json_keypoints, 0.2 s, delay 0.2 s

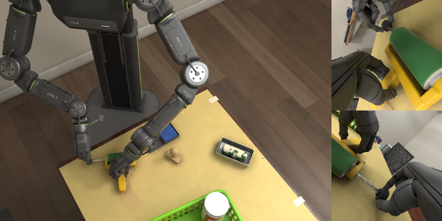R 511 30 775, 38 10 -92, 89 25 39, 11, tips 13 23 104, 13 56 105, 6 38 52, -9 35 47, -18 35 43. L 552 168 771, 37 10 -92, -28 96 0, 17, tips 12 -25 104, 19 -54 105, 5 -55 105, -8 -36 47, -19 -35 43. Base. Camera 1068 397 2107, -52 -6 -85, -14 99 1
{"right": {"points": [465.6, 18.0, 885.3, 497.5, 26.5, 768.9, 524.7, 34.1, 781.0], "thumb": [12.8, 23.3, 104.0], "index": [12.7, 55.7, 104.7], "middle": [5.7, 37.6, 52.5], "ring": [-8.8, 35.0, 47.4], "little": [-18.1, 34.6, 43.1]}, "left": {"points": [508.6, 155.1, 882.0, 547.3, 185.3, 770.9, 557.7, 149.8, 771.0], "thumb": [11.7, -24.6, 103.9], "index": [19.3, -53.6, 104.6], "middle": [5.2, -54.7, 104.6], "ring": [-8.3, -35.7, 46.9], "little": [-18.6, -35.3, 42.6]}, "base": [0.0, 0.0, 0.000]}

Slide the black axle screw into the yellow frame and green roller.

{"right": {"points": [446.6, 51.9, 880.6, 491.9, 65.3, 769.8, 508.9, 69.9, 779.2], "thumb": [13.7, 36.0, 100.3], "index": [14.6, 43.2, 101.2], "middle": [5.7, 37.6, 52.4], "ring": [-8.9, 35.2, 47.1], "little": [-17.5, 33.9, 43.7]}, "left": {"points": [508.5, 155.3, 877.5, 548.8, 178.6, 766.4, 555.0, 157.3, 766.4], "thumb": [15.7, -53.5, 91.0], "index": [17.8, -40.7, 99.9], "middle": [4.5, -40.9, 98.9], "ring": [-8.4, -34.9, 47.5], "little": [-18.3, -35.3, 42.6]}, "base": [0.1, -0.1, 0.000]}
